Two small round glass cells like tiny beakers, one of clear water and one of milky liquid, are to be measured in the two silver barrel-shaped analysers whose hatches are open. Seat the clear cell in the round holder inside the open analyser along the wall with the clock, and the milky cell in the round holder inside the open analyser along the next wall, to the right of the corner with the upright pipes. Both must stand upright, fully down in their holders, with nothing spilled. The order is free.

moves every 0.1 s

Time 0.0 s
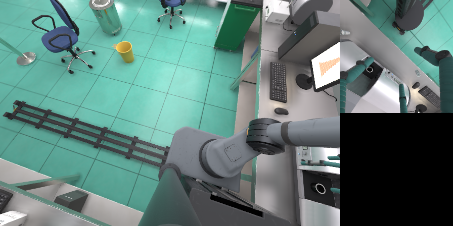C568 R656639241500600500407500536128e607540262 E517569

hold
E494500
E480500
E457500
E431500
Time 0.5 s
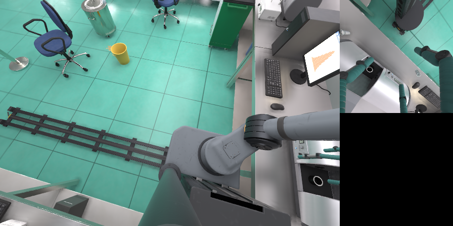C568 R655639253500600500404500529128e605540270 E513569

E406500
E383500
E362500
E345500
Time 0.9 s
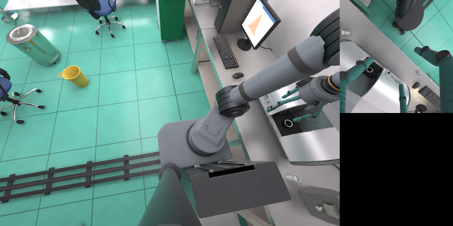C568 R633639321500600500401500483128e580540314 E486569

E333500
E326500
E323500
E324500
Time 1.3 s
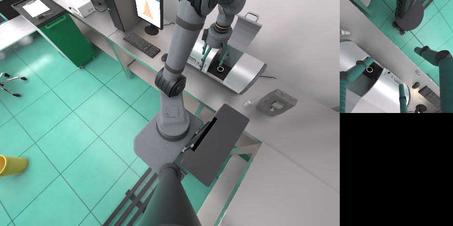C568 R542639389500600500439500421128e508540349 E444569

E331500
E342500
E357500
E377500
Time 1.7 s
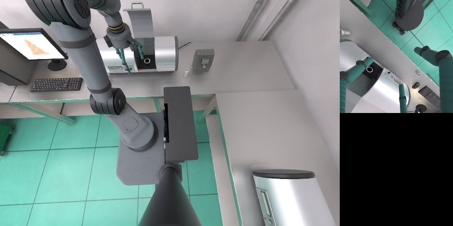C568 R434639381500600500505500400128e434540328 E403569

E399500
E425500
E452500
hold
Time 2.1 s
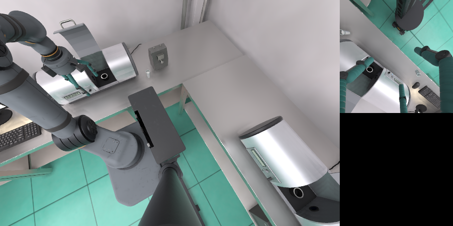C568 R386639347500600500541500409128e406540298 E382569

hold
hold
hold
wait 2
R498502499501499500460
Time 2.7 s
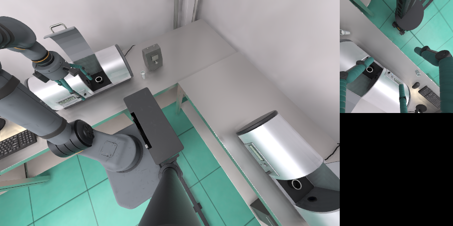C568 R382639343500600500544500410128e404540294 E380569

R489513497504493499460
R478526493506486499460
R470534489508481499460
R466537487509477499460
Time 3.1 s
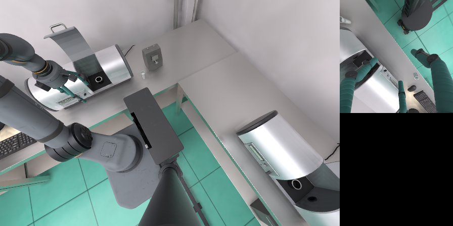C568 R374649341501600508560506420105e398541293 E380569

R466537486509475500463
R465537484508474502500
R465537483507473503500
R465536482507471504500
